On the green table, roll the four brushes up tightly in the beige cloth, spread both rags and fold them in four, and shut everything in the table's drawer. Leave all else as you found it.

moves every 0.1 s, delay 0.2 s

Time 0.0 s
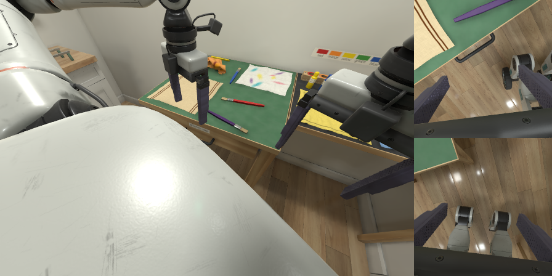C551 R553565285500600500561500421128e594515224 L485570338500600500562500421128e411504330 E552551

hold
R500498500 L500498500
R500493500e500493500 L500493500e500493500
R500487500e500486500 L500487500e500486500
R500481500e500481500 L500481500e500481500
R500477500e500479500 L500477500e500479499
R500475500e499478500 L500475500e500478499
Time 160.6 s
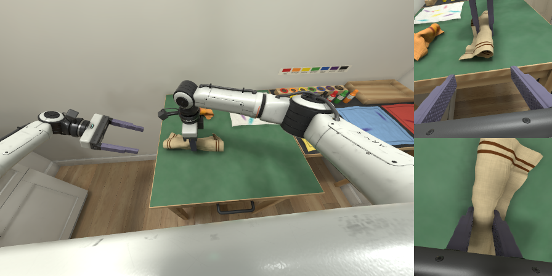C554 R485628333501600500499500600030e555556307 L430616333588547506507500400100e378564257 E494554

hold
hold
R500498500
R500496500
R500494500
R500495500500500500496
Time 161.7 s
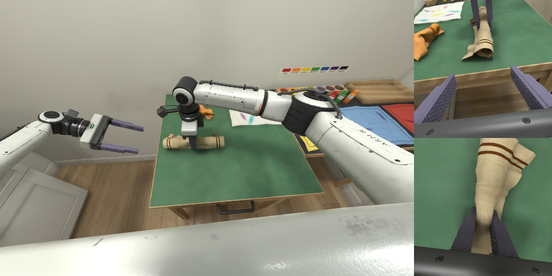C554 R485624332500600500499500600023e556554308 L430616333588547506507500400100e378564257 E494554

R500499500500500500496
hold
R500500500500500500496
hold
hold
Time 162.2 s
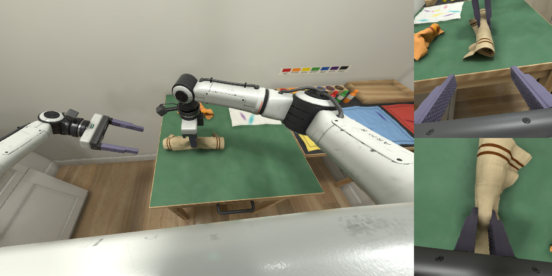C554 R485623332500600500499500600017e556554308 L430617333588547506507500400100e378564257 E494554

hold
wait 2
R500497500
R500495500
R500494500
R500494500e500493502
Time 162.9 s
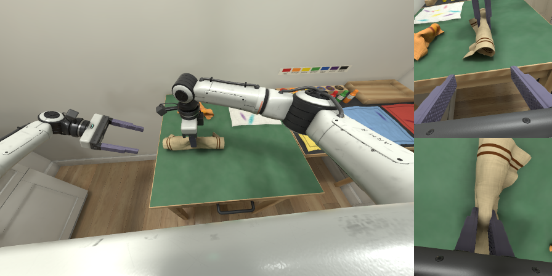C554 R485622332500600500499500600017e556553308 L430617333588547506507500400100e378564257 E494554

R500494500
R500494500
R500494500
R500495500
R500497500
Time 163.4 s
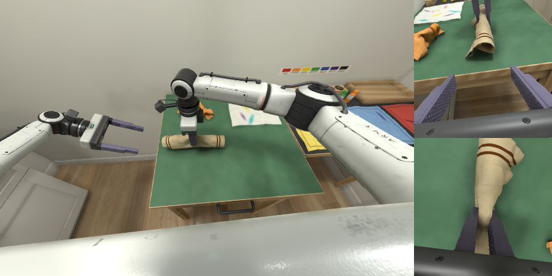C554 R485619332500600500499500600017e556551309 L430617333588547506507500400100e378564257 E494554

hold
hold
hold
R502495499
R505490497
R507489496
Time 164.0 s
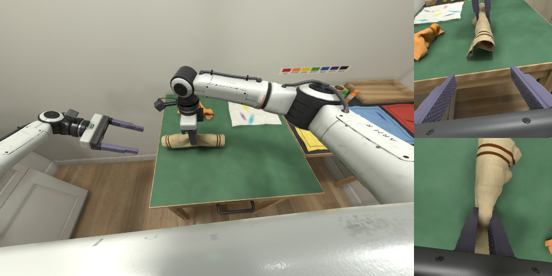C554 R486617332500600500499500600017e557550309 L430617333588547506507500400100e378564257 E494554

R509492496500499500500
R511495495499499500500
R514497493
R518498492498500500500
R520498490
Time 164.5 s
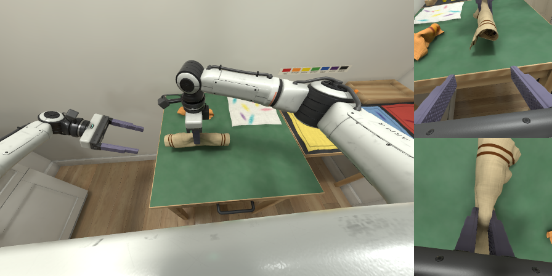C554 R491613329500600499498501600017e563549309 L430617333588547506507500400100e378564257 E494554

R523499488498499500500
R526499487
R529499486498499499500
R531499485
R532499484498500500500
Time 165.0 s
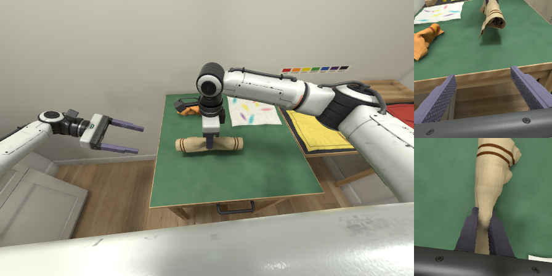C554 R505613323500600497496503600017e577550307 L430616333588547506507500400100e378564257 E494554

R533499483498500500500
R533499483e531496488
R533499483498499499500
R532499483
R532500483498500500500
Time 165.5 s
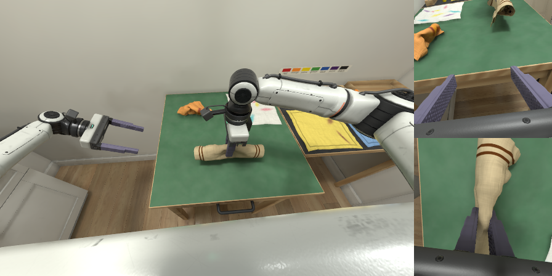C554 R521612315500600495496505600017e592550301 L430616333588547506507500400100e378564257 E494554

R531500484498500500500
R530500484498499499500
R530500483497499499500
R531500482497499499500
R533501480497500499500
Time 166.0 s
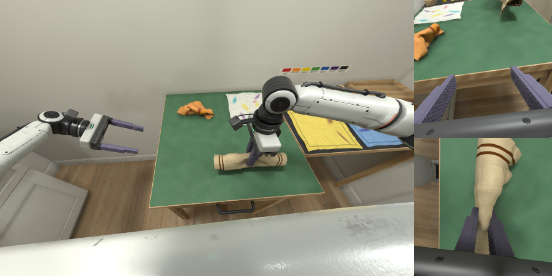C554 R540612304500600491495509599017e612548288 L430616333588547506507500400100e378564257 E494554

R535502479496500500500
R535502479496499500500
R533502480497499499500
R529503482497500499500
R525504484496500499500
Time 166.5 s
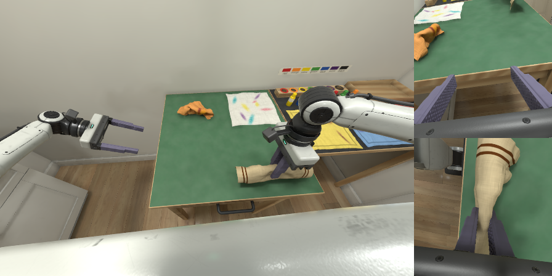C554 R559613293501599486494514599017e626544271 L430616333588547506507500400100e377564257 E494554

R518504488496499500500
R511504493497499500500
R505506497
R502509500
R500510501
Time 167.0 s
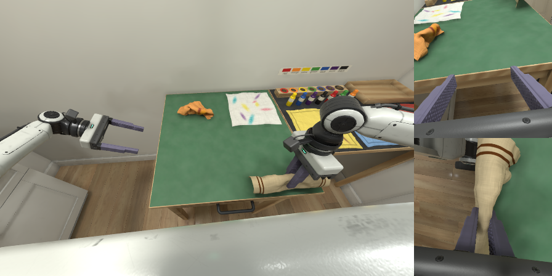C554 R567615287501598480493520598017e631541262 L430616333588547506507500400100e377564257 E494554

R499510502
R499508506502500500500
R500506509504500500500
R499505512506500500500
R499504513506500501500
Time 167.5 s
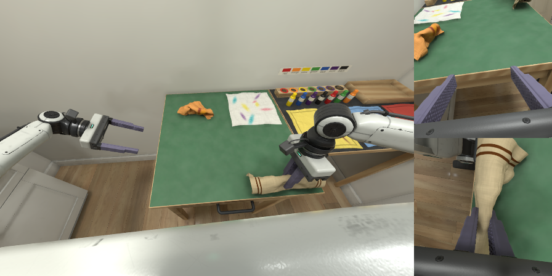C554 R567620290501599483493517598017e630543263 L430616333588547506507500400100e378564257 E494554

R499503513505500501500
R499503513505500500500
R499503512506500500500
R499502510505500501500
R500501506503500501500
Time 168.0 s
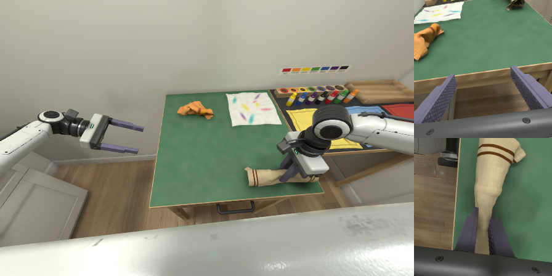C554 R567623297501600494493507600017e630544263 L430616333588547506507500400100e378564257 E494554

R500500502501500500500
hold
hold
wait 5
R500502501
R500503502501500500500
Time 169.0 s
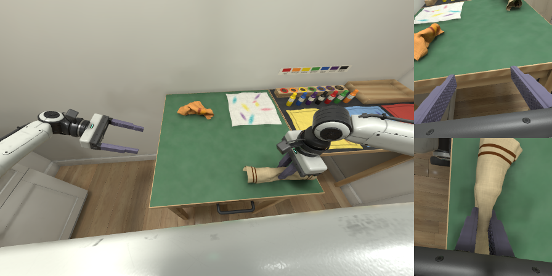C554 R567623298500600496493504600017e630543263 L430616333588547506507500400100e378564257 E494554

hold
hold
R500501500500500500540
R500501500500500500540
R500501500500500500540
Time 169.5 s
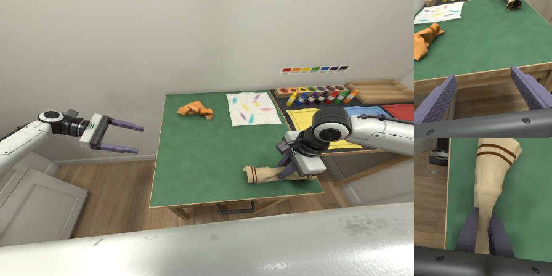C554 R567623299500600497493503600017e630544263 L430616333588547506507500400100e378564257 E494554

R500501500500500500535
R500500500
hold
hold
hold
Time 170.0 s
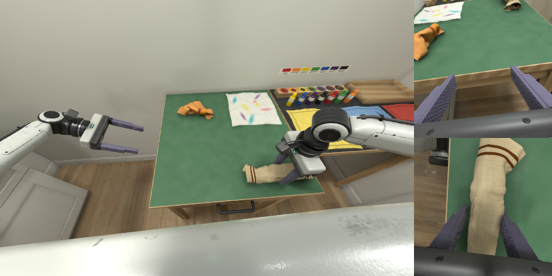C554 R567624299500600497493503600060e630544263 L430616333588547506507500400100e378564257 E494554

R500498500
R500492500501500500500
R500485500
R500482500501500500500
R500483501501500500500
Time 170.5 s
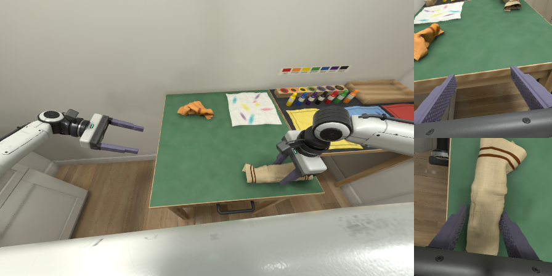C554 R567622299500600497493503600060e630543262 L430616333588547506507500400100e377564257 E494554

R500485501501500500500
R500486502501500500500
R498487505e499495504
R495488508e497497509
R492489515e493500516
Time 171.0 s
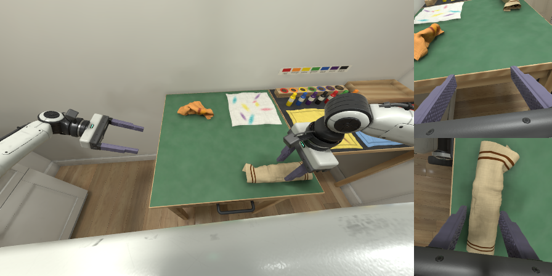C554 R567612300500600500493500600060e631540262 L430616333588547506507500400100e377564257 E494554

R488490521
R485490527
R482491531
R481492534
R481493534
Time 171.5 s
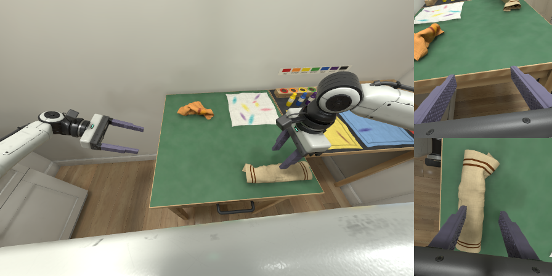C554 R561607309500600499493501600060e626541271 L430617333588547506507500400100e378564257 E494554

R488496522
R496499507
hold
hold
R490500512502504500500 L504493513503500505496
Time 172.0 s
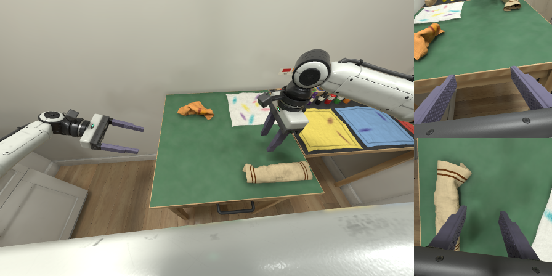C554 R554604322500600499493501600060e618543283 L430617333588547506507500400100e378564257 E494554

R480500523503509500500 L507486526505499511500
R476500527503510500500 L508484531505499513500e501482514
R476500527504510500500e475501522 L509486530505499513500
R475500526504509500500e476499520 L509487529506499513496
R475500526504509500500 L510489528506498512500
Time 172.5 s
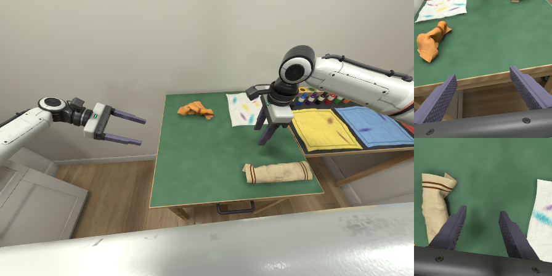C554 R546604331501600503505497600060e608544292 L433611344579560511508507401096e379557263 E494554

R475500526504510500500 L510492528506498512496
R475500525504510500500 L510496527506499513500
R475501525503509499500 L510498527505498512496
R475502525503508499500 L511500526504497511500
R474504525503507499500 L511501526505496510496
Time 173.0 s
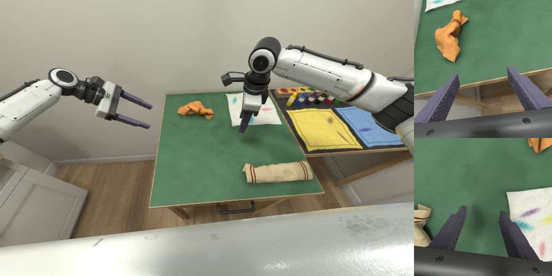C554 R532604346503600509524490597060e592544303 L439606359563575520506520402084e384552273 E494554

R474505525503507499500 L512501526505497510500
R474507524503508500500 L512502525504497510496
R474508524504508500500 L512503525504496510500
R474510524504507499500 L513503524505497510496
R473510523503507499500 L514504523505497511500e521491516
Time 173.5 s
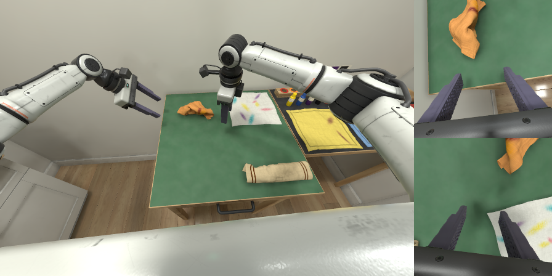C554 R517607360506599513538486592060e573545309 L446607374545584530508529405076e394549283 E494554

R473511523503507499500 L514506523505497511500e524491517
R474511522503507499500 L513507522504497509500
R484507513502504500500 L508505513503498506500
R495502504
L500499500500500500497
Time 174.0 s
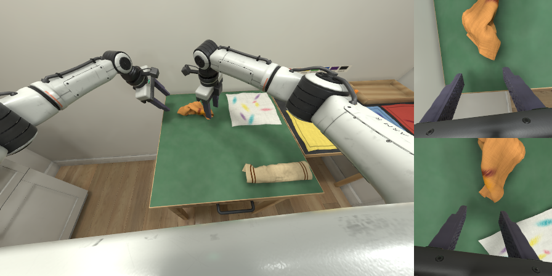C554 R503613371511598516549481585060e551545309 L453611386528588538506538408072e406546291 E494554

R500500501501500500500
hold
hold
hold
hold
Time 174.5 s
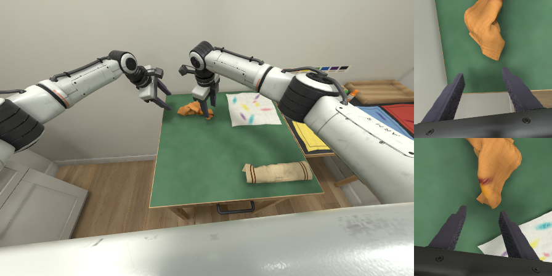C554 R503613372510598517549480585060e551545309 L453610386527588539506539408069e406546291 E494554

R499503501500506503496 L494496494501500499500
R497505502499513506500 L488492489502501497500
R496506502499515507500 L486490486502502496500
R496506502499514506496 L487490485501502496500
R497507503500514506500 L487490483501502496500
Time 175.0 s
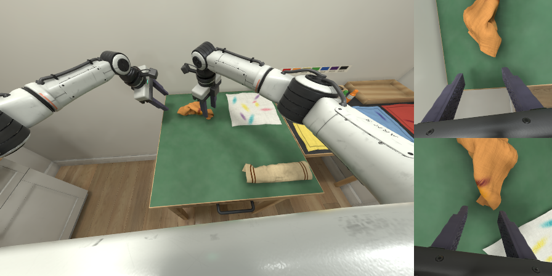C554 R502615373506599515563485576056e551547309 L449607382530586541506541409069e398546286 E494554

R497507503500515507496 L487490482501502497500
R498507502499515507500 L487490481501502497500
R498507502499514507496 L487490480501501496500
R498507502500514506500 L487490479501501496500
R498507502500513506496 L487490477501502496500
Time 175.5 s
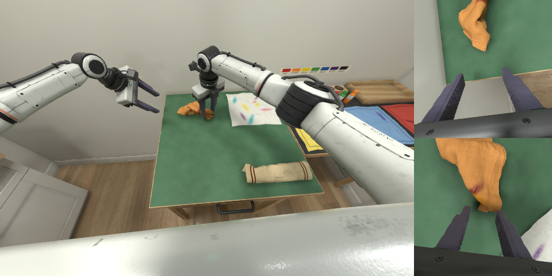C554 R500619374497599513583495556044e551550308 L442602372537583542506543410069e385546275 E494554

R498508502500508504500 L487490476502503496500
R499508502500503501496 L487489474502503495500e478497470
R498508501e495499500 L487489471502503494500e479495469
R498508501500499500496 L488489470502503494500e480494466
R500508502 L488489468502504494500e482496464
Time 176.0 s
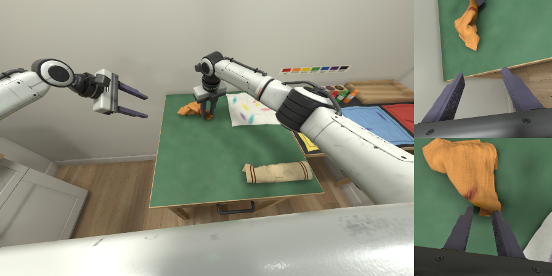C554 R499623375494599513590500544036e551552308 L434596358546577543506546411069e373544260 E494554

R500509501500500500496 L489490468502504495500e485495466
L493494480501502497500e491495478
L498498494e498500494
hold
hold
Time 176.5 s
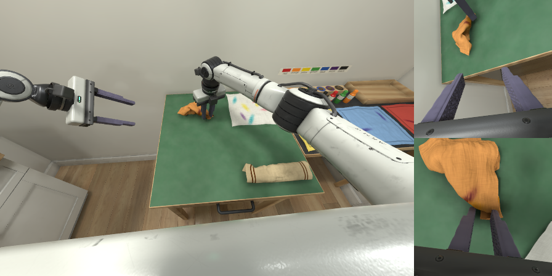C554 R499626376493599514590500545028e550552308 L430591345553572544506548413069e366542246 E494554

R500500500 L500500500
R500502500
R500505500
R500505500
R500504500
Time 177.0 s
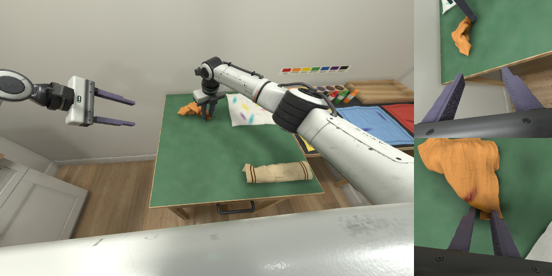C554 R499627376493599514590500545028e550553308 L430591345553573543506548412069e366542246 E494554

R500503500
hold
hold
R500501500500500500496
hold
R500500500
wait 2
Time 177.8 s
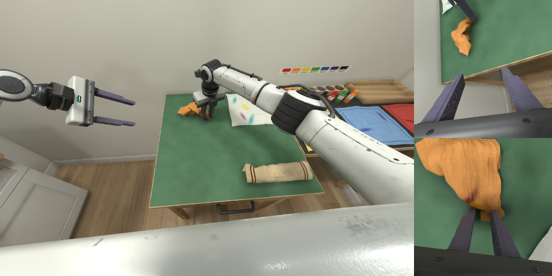C554 R499628376494599514590500545028e549553307 L430591346553573543506548412069e366542246 E494554

R500500500500500500496
hold
R500500500500500500496
hold
R500501500500500500497
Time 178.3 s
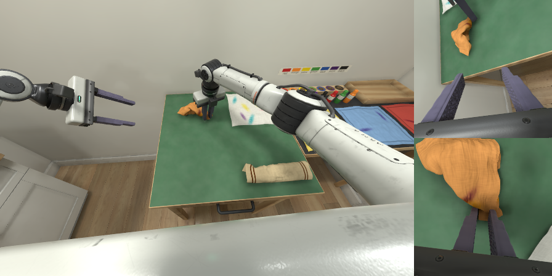C554 R499628376494599514590500545016e549553307 L430591346553573543506548412069e366542246 E494554

hold
hold
R500500500
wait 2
R500500500499500500497
R500500500499500500497
R500500500500500500506
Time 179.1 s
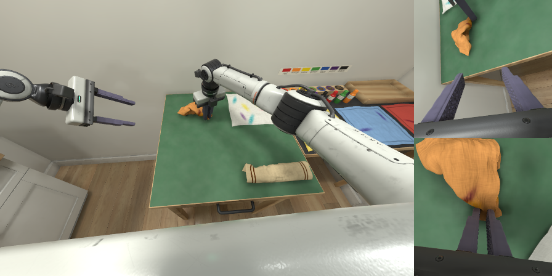C554 R499628376494599514590500545013e549553307 L430591346553573543506548412069e366542246 E494554

hold
R500501500500500500497
R500501500
hold
hold
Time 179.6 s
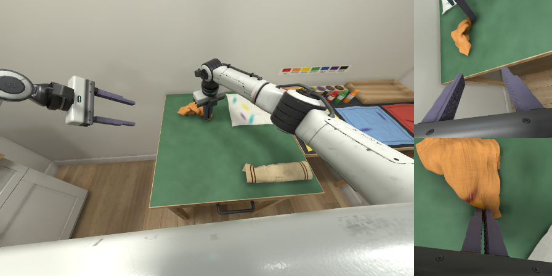C554 R499627376494599514590500544005e549553308 L430591346553573543506548412069e366542246 E494554

R500503500500500500497
hold
hold
hold
R499498498501500501500
R499490498502500502506
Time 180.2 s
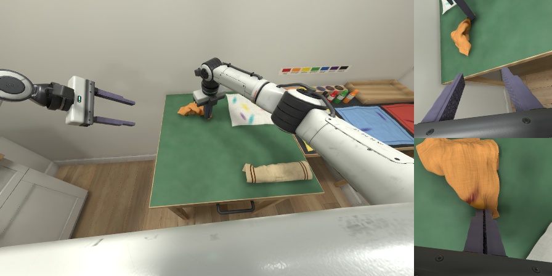C554 R499627376494599514590499544002e549553308 L430591346553573543506548412069e366542247 E494554

R500483499503500502500
R500478500504500502500
R499477500504500502500
R499475500504499502500
R498472499507498504500e525491501
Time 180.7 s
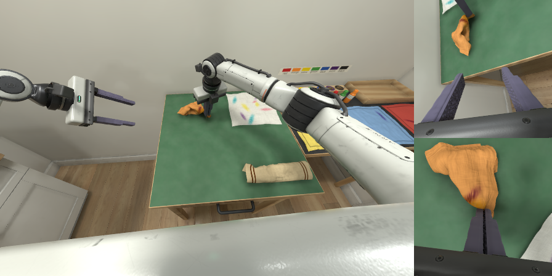C554 R499620376491598519590500544002e557552308 L430591346553573543506548412069e366542246 E494554

R497468498511496507500e534495499
R497464495512495508500e535497497
R495461494512495508500e531496496
R494459494512494507500e528494495
R494458493512494507500
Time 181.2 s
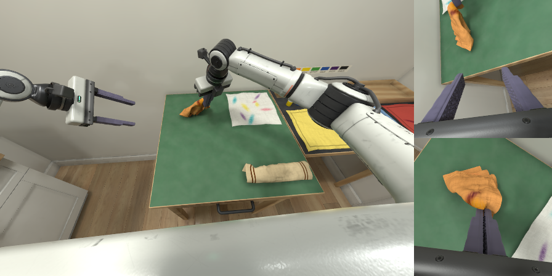C554 R498601374479591536587500550002e575549307 L430591345553573543506548412069e366542246 E494554

R496458492512495508500
R498459492512495508500
R500461492510494508500
R500462490509493508500
R500463488510493509500
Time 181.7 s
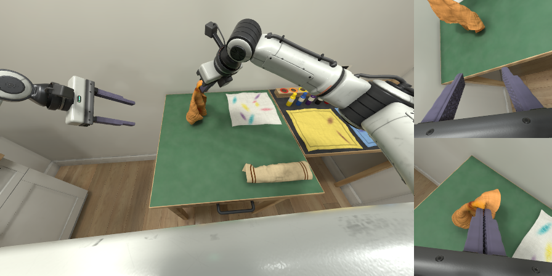C554 R496578370462576553581500558002e589546304 L430591346553573543506548412069e366542246 E494554

R500463487510494509500e523497489
R501463485509494509500e521495489
R501463484509493508500
R501466485510493508500
R501468485509494509500
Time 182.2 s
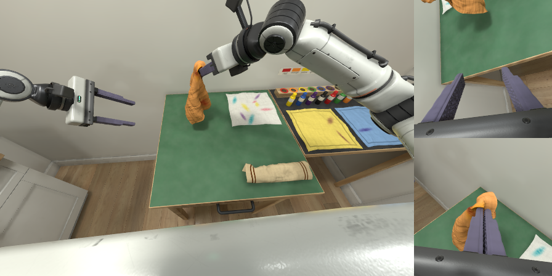C554 R496557363444557560573501568002e601545298 L430591346553573543506548412069e366542246 E494554

R501470485508494508500
R501471486506495507500
R501473486505495507500
R501474486505495507500
R501475485506496507500
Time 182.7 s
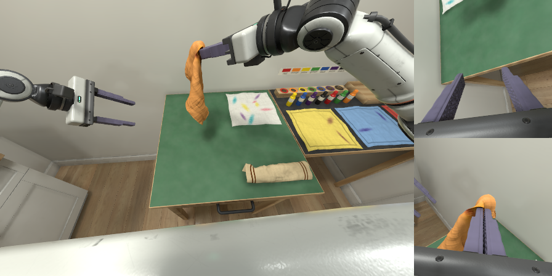C554 R497540354430539560566500576002e609545292 L430592346553573543506548412069e366542246 E494554

R500478486506496506500
R500487491
hold
R500500501500500501500
R500500501
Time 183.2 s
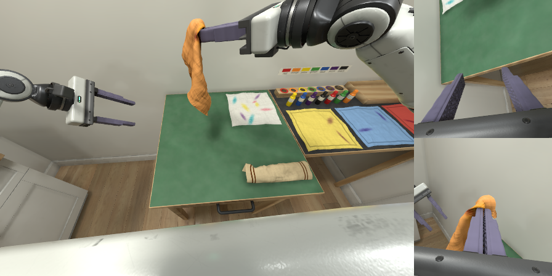C554 R497529348424527558561500580002e613545288 L430591346553573543506548412069e366542246 E494554

hold
hold
hold
hold
hold
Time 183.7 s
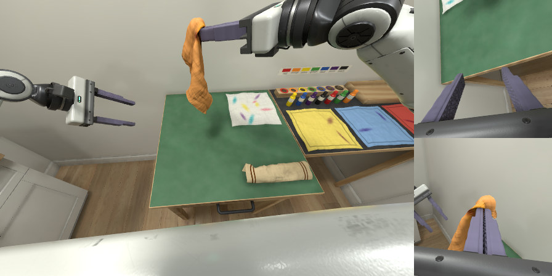C554 R497529348423527558561500580002e613545288 L430592346553573543506548412069e366542246 E494554

hold
hold
hold
hold
hold
